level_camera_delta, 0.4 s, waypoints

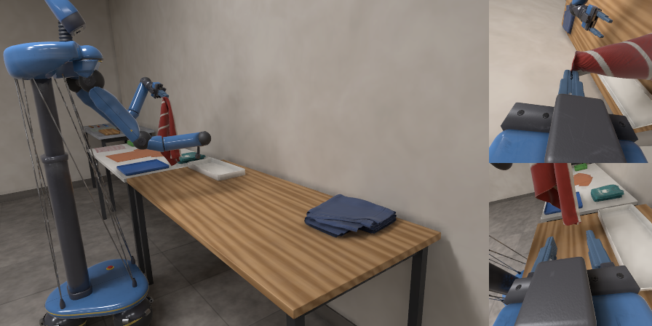R -352 369 2001, -54 26 80, 83 0 56, 55. L -506 97 2225, 69 41 -59, -31 91 26, 2. Base. Camera 628, -1 24 97, 100 5 0

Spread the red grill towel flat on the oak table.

R500499501500500500500 L498502499500514500498 B500500500
